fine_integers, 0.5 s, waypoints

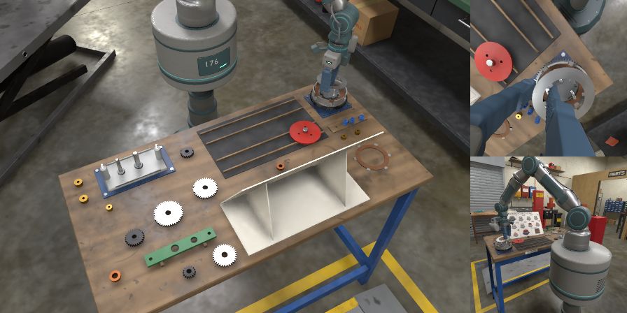R 566 237 104, 3 -7 -100, -45 89 -8, 25. Base. Camera 1384 -624 1084, -55 32 -77, 52 86 -1
56613,23673,10411,-7329,30417,-1174,2451,0,0,0

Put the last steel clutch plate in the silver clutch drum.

56637,23731,8286,-7329,30422,-1165,41,19,79,1
